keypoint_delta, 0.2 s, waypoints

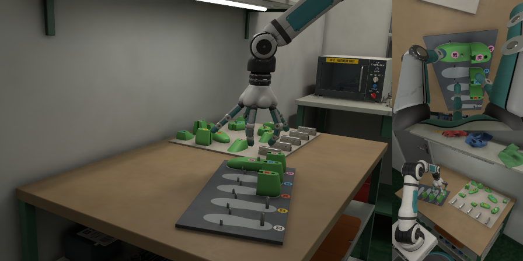R 176 277 1101, -1 100 0, 25 1 -97, 82, tips 0 -49 146, 112 -36 129, 29 40 147, -29 39 147, -112 -37 130. Base. Camera 385, 1 23 97, 100 -3 0

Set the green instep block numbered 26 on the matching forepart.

R497500557482500497519500500t500501500i500500501m500500500r500499500l500500500 B500500500
